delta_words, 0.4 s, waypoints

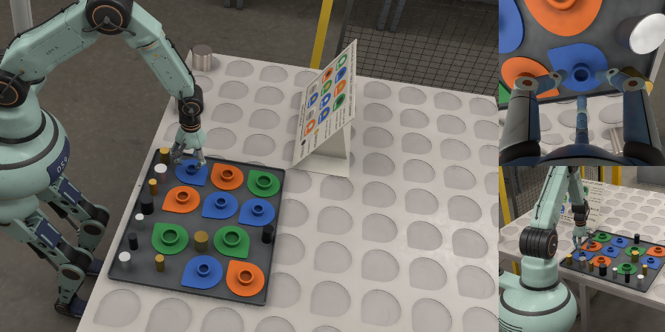R -95 1232 1132, 0 100 0, -64 0 77, 48, tips 0 -33 146, 28 16 147, -28 16 147. Base. Camera 1292, 5 74 67, 100 -7 0

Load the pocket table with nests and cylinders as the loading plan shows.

R right 1 down 21 near 1 tipaway 0 open 1t500500500i500500500m500500500
